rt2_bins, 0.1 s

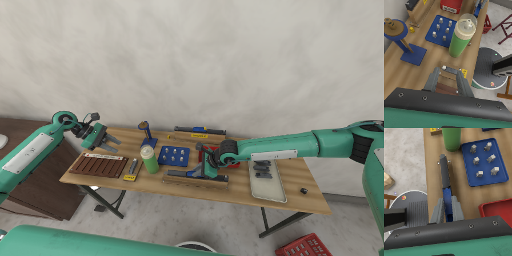R 457 32 91, -1 58 -81, 100 2 1, 17. L 501 405 167, 11 -63 -77, -98 -18 0, 38. Base. Camera 136 12 679, 71 8 -70, 11 -99 0

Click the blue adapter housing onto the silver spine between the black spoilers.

0 128 128 125 128 128 128 255 128 128 128 128 128 128 167 128 128 128
